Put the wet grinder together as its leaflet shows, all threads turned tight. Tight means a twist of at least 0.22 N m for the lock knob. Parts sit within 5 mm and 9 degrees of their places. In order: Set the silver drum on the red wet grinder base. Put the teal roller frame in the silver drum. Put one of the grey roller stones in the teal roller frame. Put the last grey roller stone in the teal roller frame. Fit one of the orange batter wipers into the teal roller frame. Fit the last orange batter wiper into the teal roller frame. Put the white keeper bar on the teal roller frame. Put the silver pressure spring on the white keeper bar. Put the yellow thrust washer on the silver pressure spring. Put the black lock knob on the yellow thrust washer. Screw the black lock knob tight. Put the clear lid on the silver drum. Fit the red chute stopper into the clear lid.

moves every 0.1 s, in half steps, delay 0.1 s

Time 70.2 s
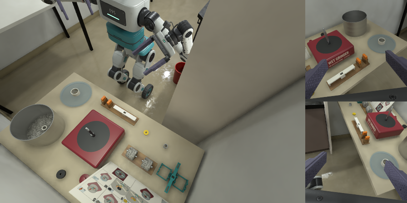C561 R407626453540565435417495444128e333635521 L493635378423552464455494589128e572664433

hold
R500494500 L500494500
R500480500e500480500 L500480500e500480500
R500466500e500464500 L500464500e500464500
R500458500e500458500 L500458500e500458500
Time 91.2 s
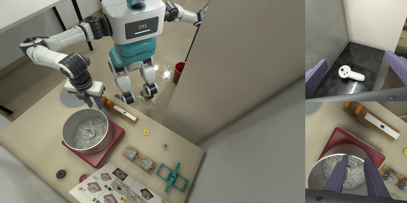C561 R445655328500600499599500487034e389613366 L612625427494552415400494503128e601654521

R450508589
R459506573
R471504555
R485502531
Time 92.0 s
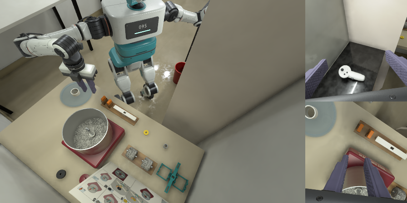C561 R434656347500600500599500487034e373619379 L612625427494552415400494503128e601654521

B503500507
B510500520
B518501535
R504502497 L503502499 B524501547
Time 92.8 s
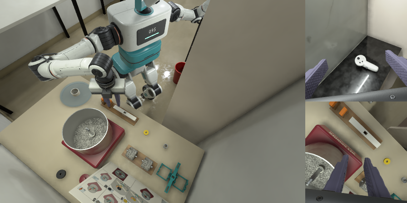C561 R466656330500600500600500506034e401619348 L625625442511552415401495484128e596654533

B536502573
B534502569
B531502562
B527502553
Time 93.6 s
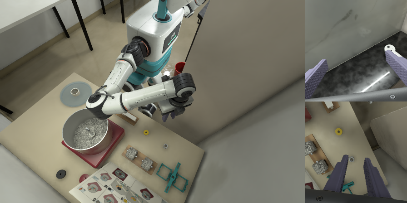C561 R533656314499600500591501541034e463619309 L641625475540552424413494450128e583654550

hold
hold
hold
R502502497500502500525
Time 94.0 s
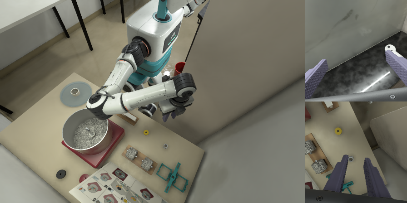C561 R532656314500600500591500541034e464619309 L641625475540552424413494450128e583654550

R505514480500510500500
R509530459500518500500
R514544439500528500500
R517552425500534500500
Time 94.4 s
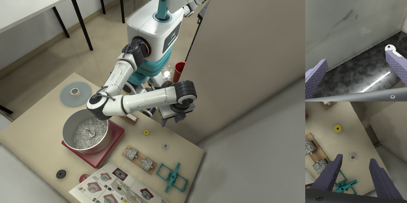C561 R534661308499600500595500532059e464620309 L641625475540552424413494450128e583654550

R518556418498536499500
R518556418498536499500
R520556419498536499500
R520556419498536499500
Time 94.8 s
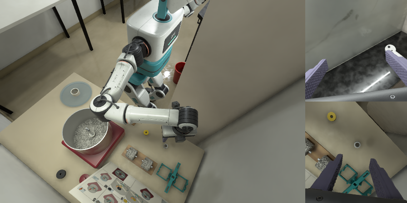C561 R537673291499600501600501505059e466622308 L641625475540552424413494450128e583654550

R520556419498536499500
R520556419498536499500
R520556419497536498500
R520556419497536498500
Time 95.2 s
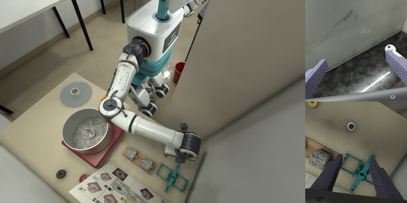C561 R541684275499600501598501481059e473624306 L641625475540552424413494450128e583654550

R521556418498536499500
R519554421498536499500
R517544436497528501500
R513532452496520500500
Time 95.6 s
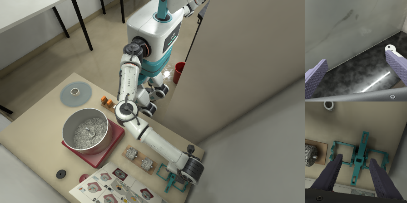C561 R545697256500600501588501453059e486627305 L642625475540552424413494450128e583654550

R509516475497512498500
R505504491
hold
hold
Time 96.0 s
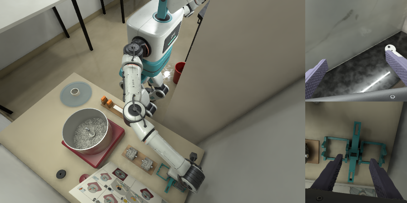C561 R546700252500600500584500446059e493628305 L641625475540552424413494450128e583654550

hold
hold
R495522504500498500500e494502499
R492544509500496500500e490508497
R493558508
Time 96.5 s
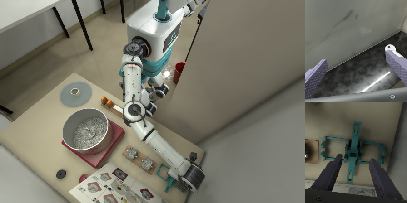C561 R546701252500600500585500447059e493628305 L641625475540552424413494450128e583654550

R497558505500498500500
R499548502
R500534500
R500516500
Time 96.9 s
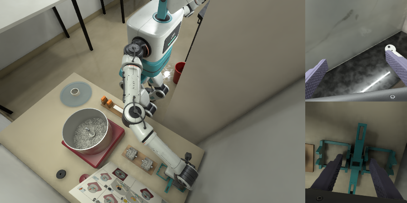C561 R545713253500600500586500448059e492632305 L641625475540552424413494450128e583654550

R500506500
R500500500
R500500500500500500460
R500500500500500500460
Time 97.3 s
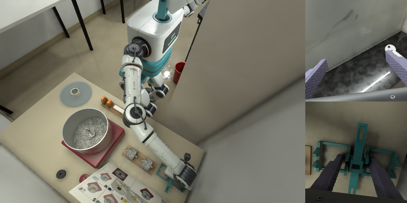C561 R545716253500600500586500449059e493633305 L641625475540552424413494450128e583654550

R500500500500500500460
R500500500500500500460
R500500500500500500490
R500500500500500500490
R500500500500500500490
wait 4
R500472500
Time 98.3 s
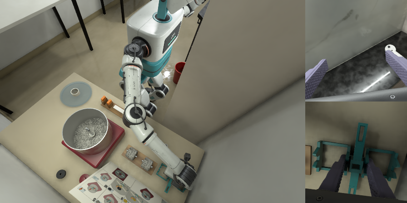C561 R545716253500600500586500448043e493633305 L641625475540552424413494450128e583654550

R500440500
R502412501
R500398500
R500390500
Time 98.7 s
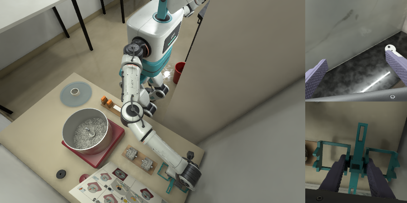C561 R545702253500600500586500448043e491629305 L641625475540552424413494450128e583654550

R500390500
R500392500
R500392500
R502392501
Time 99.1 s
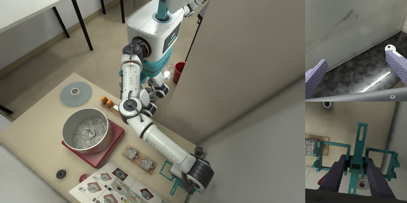C561 R545681253500600500586500448043e491621305 L641625475540552424413494450128e583654550

R500396500
R500414500
R500436500
R500466500
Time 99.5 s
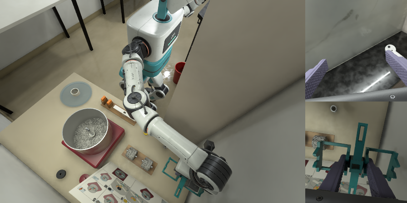C561 R545659253500600500586500448043e496612307 L641625475540552424413494450128e583654550

hold
hold
hold
hold
hold
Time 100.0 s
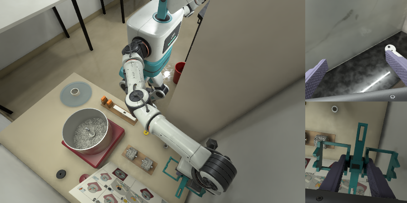C561 R545655253500600500586500449043e498610308 L641625475540552424413494450128e583654550

B497500496
B489500484
B479501468
R493498501501500498500 L496498500 B469501453
L497498498 B461502442
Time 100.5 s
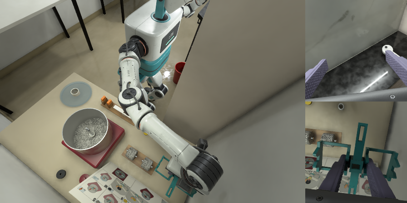C561 R533655254499600500583501445043e488610310 L640625471536552423411494454128e584654549

R496498500 B455502435
B454503432
B456503434
B460503441
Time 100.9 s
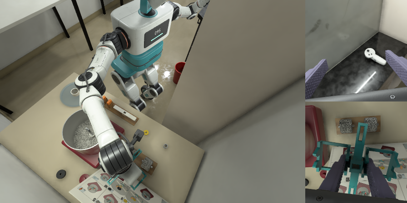C561 R480655263500600500571500430043e448610327 L627625455521552417404494472128e588654543

B467502451
B477501465
R505500498 B488500481
L504502500
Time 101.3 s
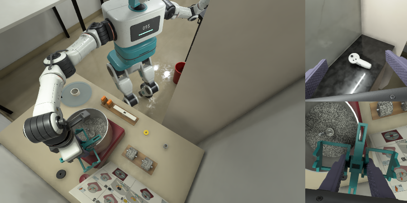C561 R444655276501600500560500420043e419610345 L616625446509552415401495486128e591654537

R505500498
R503500499
hold
hold
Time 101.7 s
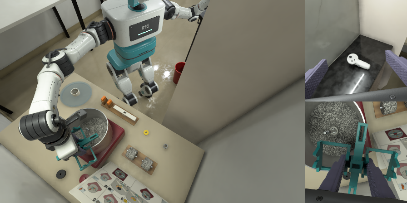C561 R440655278500600500559500419043e419610346 L615625445507552415401494488128e591654537

hold
hold
R502502513500492500500
R505504524500484500500
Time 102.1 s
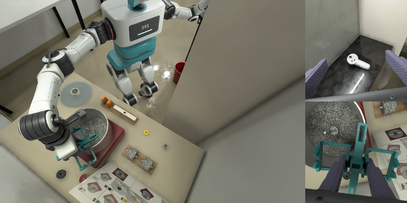C561 R440655278500600500560500420043e419610346 L615625445507552415401494488128e591654537

R506506535500476500500
R507506541501470498500
R507508545501468498500
R507508545502468501500
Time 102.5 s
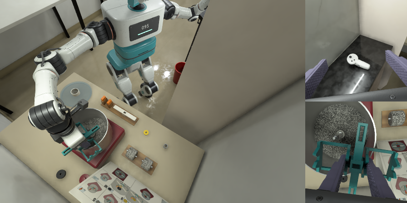C561 R441656285500600500572500430043e409613349 L615625445507552415401494488128e591654537

R507506536502474501500
R504504525501482498500
R502502513
R500502504
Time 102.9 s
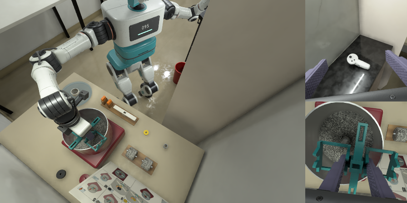C561 R443658293500600500584500446043e402615351 L615625445507552415401494488128e591654537

R502500501502500501500
hold
hold
R487502515
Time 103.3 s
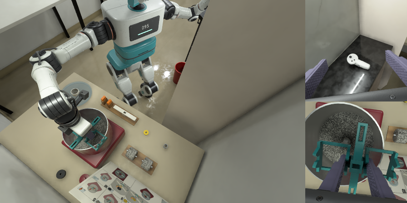C561 R443658293500600500585500447043e402615351 L615625445507552415401494488128e591654537

R475504532
R471506539
R476510535500500500500
R486522522
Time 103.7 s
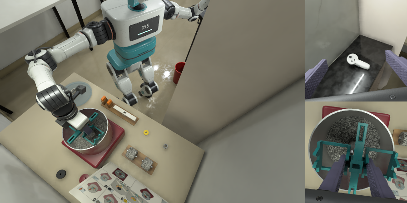C561 R438659300500600500584500446043e396617355 L615625445507552415401494488128e591654537

R493530508
R497530501
R500528500
R502526501
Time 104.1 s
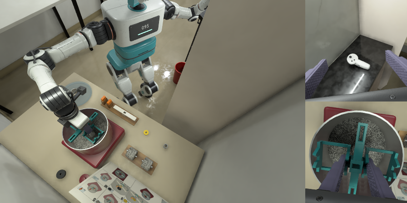C561 R437665301500600500584500447043e392620357 L615625445507552415401494488128e591654537

R500526500
R498526499
R500526500
R500528500
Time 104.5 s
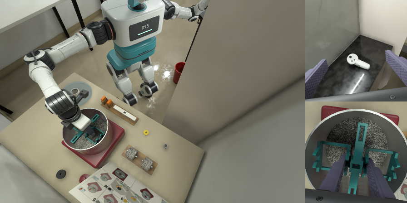C561 R437671301500600500585500447043e391621358 L615625445507552415401494488128e591654537

R500534500
R499546497
R499556497
R498554499
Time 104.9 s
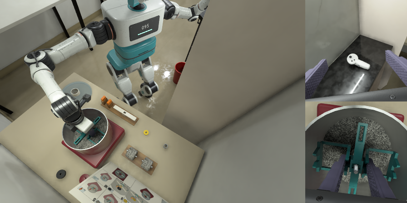C561 R437680302500600500585500447043e390623358 L615625445507552415401494488128e591654537

R498544499
R499534497
R499526497
R498516499
